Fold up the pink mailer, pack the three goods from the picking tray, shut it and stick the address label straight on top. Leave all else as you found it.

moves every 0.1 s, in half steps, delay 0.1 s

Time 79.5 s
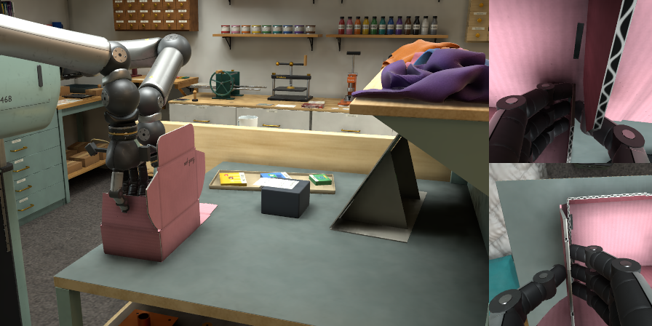C515 R436594507500600500527500596001t500486643i523506645m500505645r477505645e373498477 L459620556535592486527504596000t500510645i523494642m500494646r477493646e446518630

R502454511t500492500i500510500m500510500r500510500e496462517
R503456509t500488501i500513501m500514501r500513502
R501472506t500486501i500512501r500512502
Rt500491501m500508501
Rt500498501r500504501
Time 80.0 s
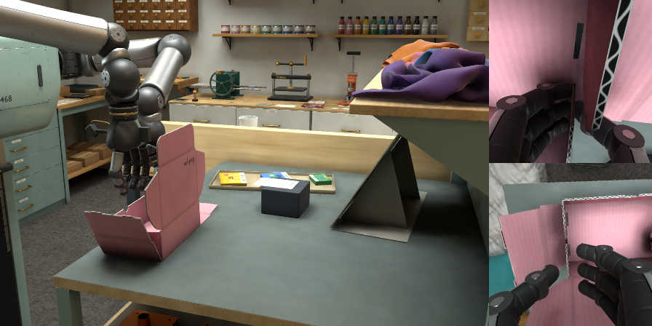C515 R436585509500600500527500596026t500474644i523519646m500518646r477518646e372491480 L459620556535592486527504596000t500509645i523494642m500493646r477493646e446518630

Rt500502500
Rt500504500i500501500
R502500501t500504500r500501500
R500506478505500493500t500502500i500497500m500496500r500496500
R497518437515502481500t500504500i500495500m500495500
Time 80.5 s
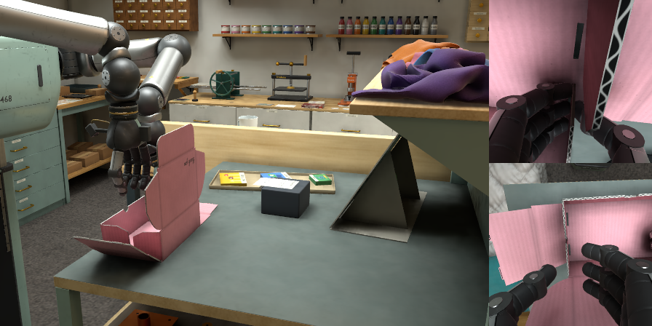C515 R437585507502600501527498596027t500476645i523521646m500520647r477520647e370492478 L459620556535592485527505596000t500509645i523494642m500493646r477493646e446518630

R494526403524504475500t500504500
R491528392526504472500
R492528395525504471500t500504500
R492526398525504471500t500501500i500499500m500499500r500498500e404554439
R494528403523504474500t500505498i500497499m500497499r500496499e418548456
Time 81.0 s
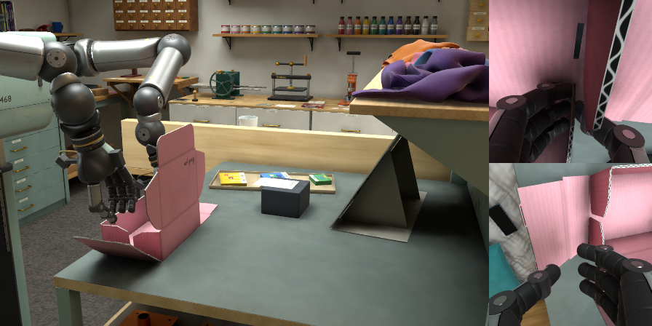C515 R435593480526594523527470592018t500481644i523516646m500516647r477516647e344505455 L459620556536592486527504596000t500510645i523495642m500494646r477493646e446518630

R493532408520504478500t500502500i500500501m500501500r500500499e438546470
R492546427513502485500t500502500i500499500m500499500r500499500
R495560455506502492500t500498501i500501500m500501500r500502500
R501560488t500500501i500501500m500501500
R507546522r500501500
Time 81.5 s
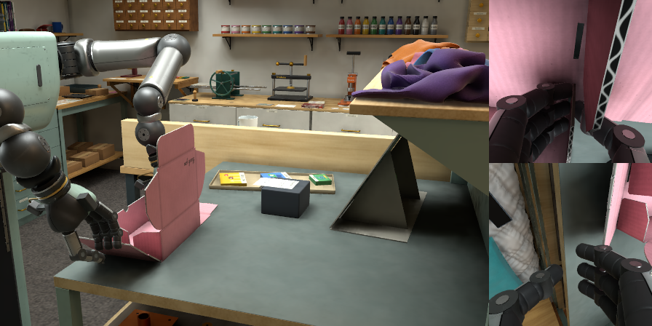C515 R433606464538587532524457587016t500482644i523515646m500515646r477515646e335516451 L459620556535592486527504596000t500510645i523495642m500494646r477493646e446518630

R513526545
R515506556
R517494560
R517490560e523492509
R516486557
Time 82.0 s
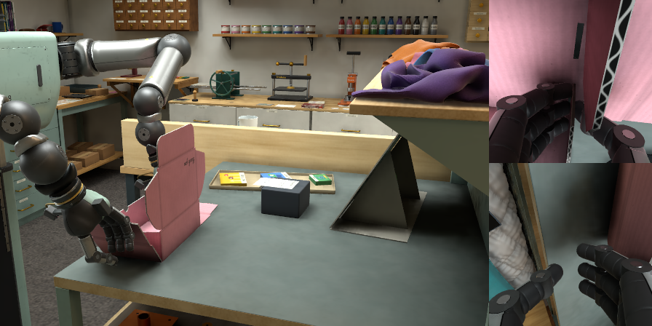C515 R437609477538587532525458587016t500482645i523516647m500516646r477516646e339517452 L459620556535592486527504596000t500510645i523495642m500494646r477493646e446518630

R514478551
R511476544
R512476542503500499500
R513478545507500500500
R513482545511500498500
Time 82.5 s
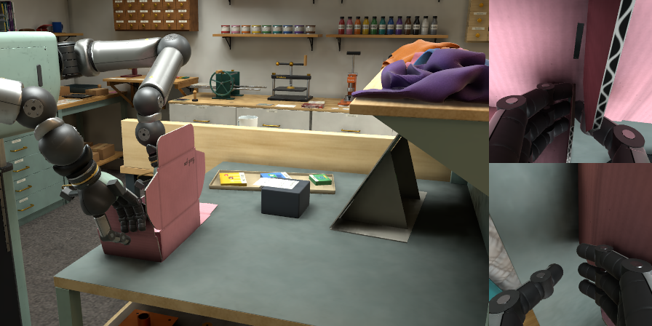C515 R440603489538586534525455586016t500483645i523516647m500516646r477516646e342515453 L459620556535592486527504596000t500510645i523495642m500494646r477493646e446518630

R513490548514500497500
R512496550518498495500
R512504542525498493500e498524496 L502522508
R510518531531500490500i500503500e488540492
R506524519530500492500i500505501e489546495
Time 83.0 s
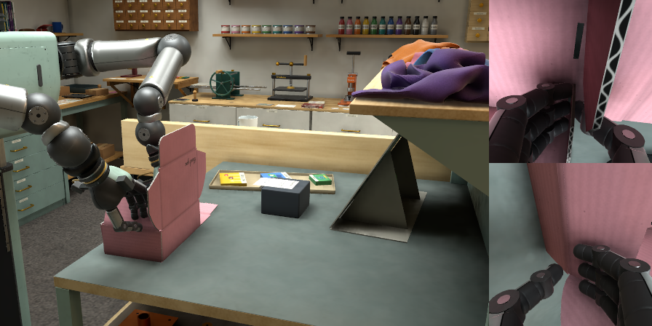C515 R444602500543575550521438575016t500483645i523511644m500516646r477516646e342521452 L459620556536592486527504596000t500510645i523495642m500494646r477493646e446518630

R504528512523500494500i500508503e495536497
R502526511512500496500i500510504e500522500
Ri500509505e500516500
Ri500508504
Ri500509504
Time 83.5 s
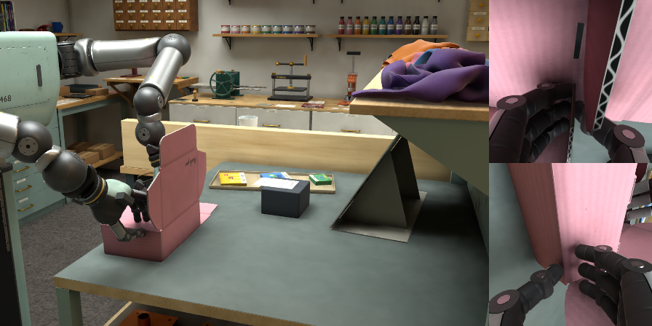C515 R444605502545568558519429568016t500483645i523516646m500516646r477516646e341526452 L459620556536592486527504596000t500510645i523495642m500494646r477493646e446518630

Ri500507503
Ri500505503
Ri500503502
R503506507488502504500i500501501
R503506509473502508500i500499500
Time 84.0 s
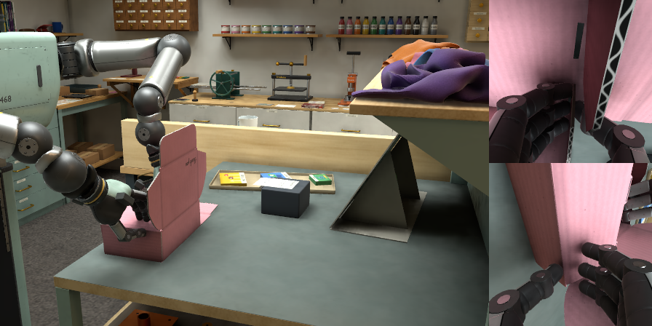C515 R444606502544570556520431570016t500483645i523522649m500516646r477516646e341526452 L459620556536592486527504596000t500510645i523495642m500494646r477494646e446518630

R502506511464500510500i500498500
R503506509463500511500i500497500
R502508508463500511500i500496499
R502510508463502511500i500496499
R500512507463502511500i500495499e553464532
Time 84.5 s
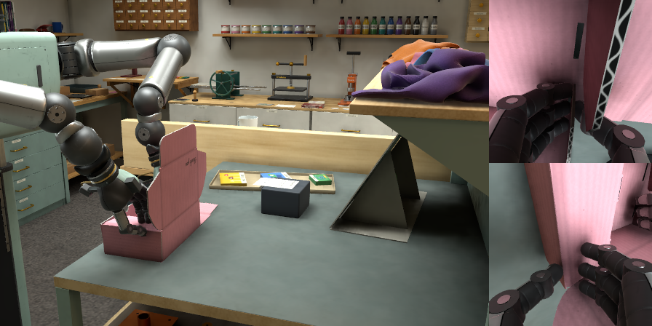C515 R445606504537587532525457587016t500483645i523519648m500516646r477516646e352517457 L459620556536592486527504596000t500510645i523495643m500494646r477493646e446518630

R500512507464500510500t500498500i500497499m500502500r500502500e556466536
R502518508464500510500t500494500i500501499m500505500r500505500e558474540
R502528508465502508500t500497500i500498499m500501500r500502500e560484544
R502530508468502505500t500494500i500501500m500504501r500504501
R503530507472502505500t500494500i500502500m500504501r500504501
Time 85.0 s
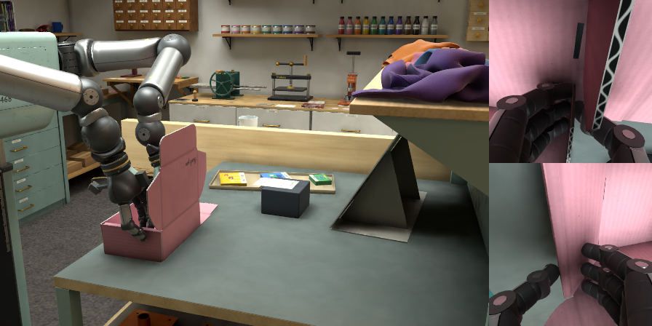C515 R445611506531595505527486595024t500478645i523521647m500519647r477519646e365510466 L459620556535592486527504596000t500510645i523495643m500494646r477493646e446518630

R502532504479502502500m500504500
R502534501484504501500r500502500
R501532498489504502500t500501500
R503530499490504500500
R502522501i500499499
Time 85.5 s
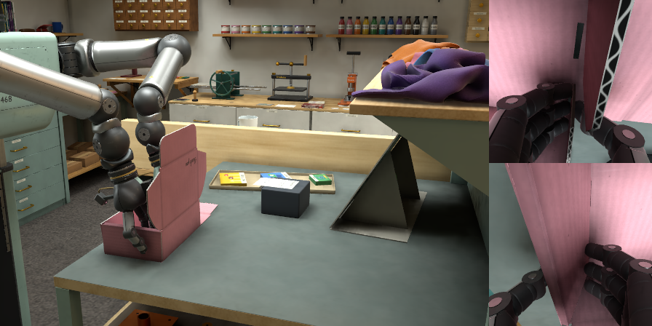C515 R446619506529595492530499595031t500474645i523524647m500523647r477522647e374513473 L459620556535592486527504596000t500510645i523495643m500494646r477493646e446518630

Ri500498499
Rt500501500
hold
Rt500502500i500501500m500499500r500498500
R501500498t500505500m500495500r500494500
R501500496t500505500
R499500494t500501500m500500499r500494500
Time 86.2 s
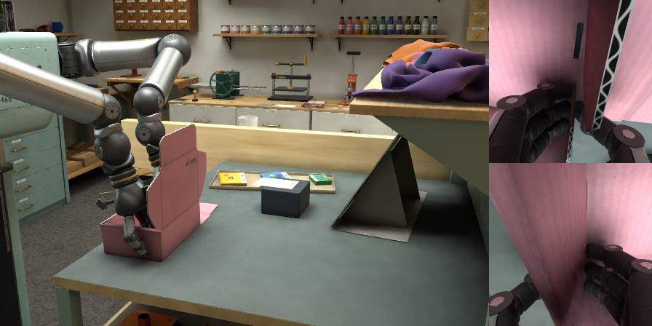C515 R446620506530595491530499595027t500477645i523525646m500522647r477520647e374514473 L459620556536592486527504596000t500510645i523495643m500494646r477493646e446518630

R499500494t500508497i500496499m500496498r500496498
Rt500517493i500491498m500491497r500491496
R499500494t500525488i500487496m500486496r500486494
Rt500521490
R500498500500500500500t500518492i500491498m500489497r500487496
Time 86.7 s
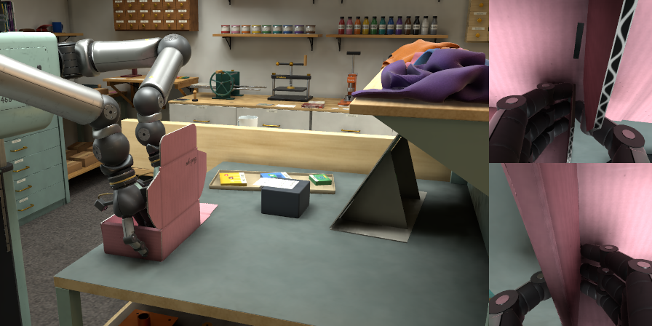C515 R445620504529595491531500595007t500489641i523515644m500513644r477513645e373514472 L459620556535592486527504596000t500510645i523495643m500494646r477494646e446518630

Ri500494499r500488496
Rm500491497
Rt500516493i500494499m500490497r500487496
hold
Rt500517492i500494498
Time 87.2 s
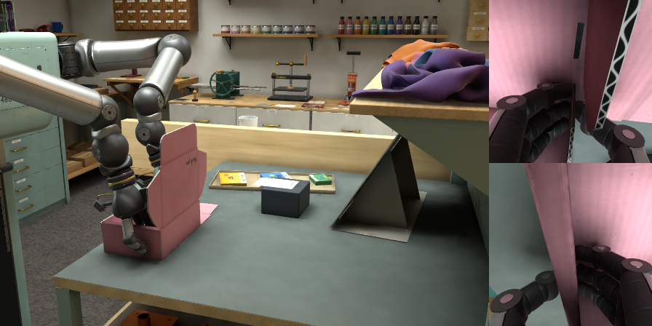C515 R445620504529595491530500595004t500490642i523512644m500512645r477512646e373514472 L459620556535592486527504596000t500510645i523495643m500494646r477494646e446518630

R501496503t500518491i500493497m500490496r500487495
R501494503
R501494503
hold
hold
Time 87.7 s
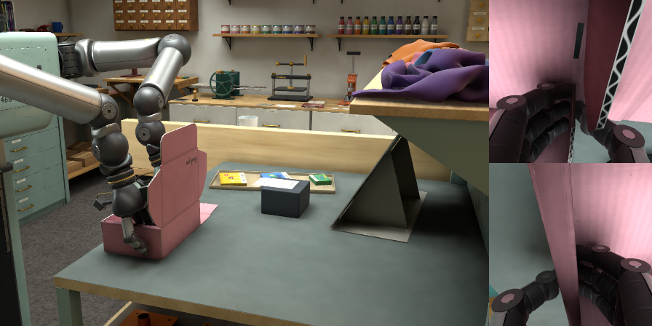C515 R445619504530595491530500595004t500490642i523511644m500511645r477512646e373513472 L459620556535592486527504596000t500510645i523495643m500494646r477494646e446518630

hold
hold
R500496500i500492497m500489496r500486495
hold
hold
R501498498
Rt500517492i500491496r500486494
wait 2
R501502498
R501506498
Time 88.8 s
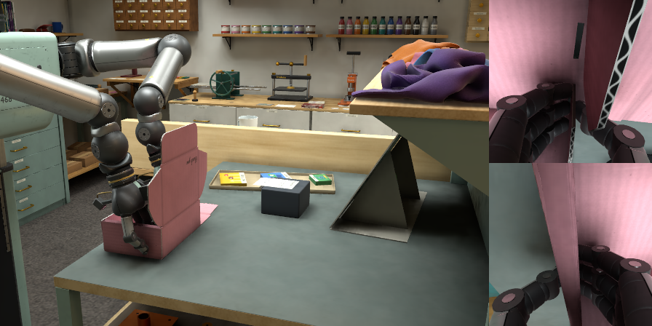C515 R445619504530595491530500595004t500490643i523511644m500512646r477512646e372513472 L459620556535592486527505596000t500510645i523494643m500494646r477494646e446518630

R501508498
R500506500t500513494i500493497m500492497r500489496
Rt500505498i500497499m500497499r500496499
R502500504t500499500i500501500m500501500r500501500
R503500507
